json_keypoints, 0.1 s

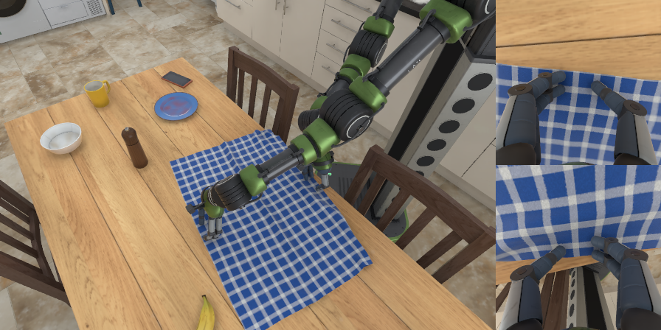R 327 334 778, 2 -1 -100, 57 -82 1, 38, tips 0 -28 145, 12 27 147, -12 27 146. L 660 564 779, 24 25 -94, 59 -80 -7, 38, tips 0 28 145, 12 -27 146, -12 -27 146. Camera 468 1003 1640, 9 -63 -77, -99 -14 0
{"right": {"points": [325.4, 335.1, 897.9, 311.0, 358.2, 777.5, 343.9, 310.8, 778.3], "thumb": [0.0, -27.8, 145.4], "index": [11.5, 26.7, 146.6], "middle": [-11.5, 27.3, 146.3]}, "left": {"points": [631.2, 534.0, 891.9, 676.8, 541.2, 777.4, 642.4, 587.8, 781.4], "thumb": [0.0, 28.0, 145.4], "index": [11.5, -27.0, 146.4], "middle": [-11.5, -27.2, 146.5]}}

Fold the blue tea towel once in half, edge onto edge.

{"right": {"points": [326.1, 335.2, 894.5, 314.2, 354.3, 774.0, 342.3, 313.8, 774.9], "thumb": [0.0, -23.5, 145.4], "index": [11.5, 21.6, 146.7], "middle": [-11.5, 23.2, 146.3]}, "left": {"points": [630.3, 533.5, 888.3, 672.5, 544.5, 773.7, 642.9, 584.5, 777.5], "thumb": [0.0, 24.3, 145.1], "index": [11.5, -22.1, 146.4], "middle": [-11.5, -22.2, 146.5]}}
